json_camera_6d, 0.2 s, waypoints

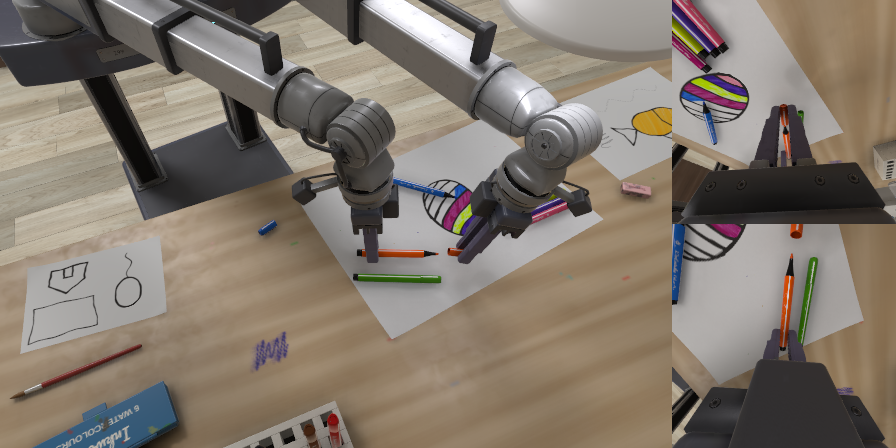R 56 39 718, 12 59 80, -5 81 -59, 11. L 194 39 704, -23 57 79, -5 81 -59, 12. Camera 641, -3 -59 -80
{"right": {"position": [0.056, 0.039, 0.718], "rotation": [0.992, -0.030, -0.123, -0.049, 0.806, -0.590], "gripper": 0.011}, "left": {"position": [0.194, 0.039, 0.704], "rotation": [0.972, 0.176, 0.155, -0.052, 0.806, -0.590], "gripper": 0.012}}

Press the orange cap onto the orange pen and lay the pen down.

{"right": {"position": [0.056, 0.040, 0.718], "rotation": [0.992, -0.029, -0.122, -0.050, 0.802, -0.596], "gripper": 0.000}, "left": {"position": [0.191, 0.042, 0.709], "rotation": [0.993, 0.102, 0.052, -0.052, 0.805, -0.592], "gripper": 0.000}}
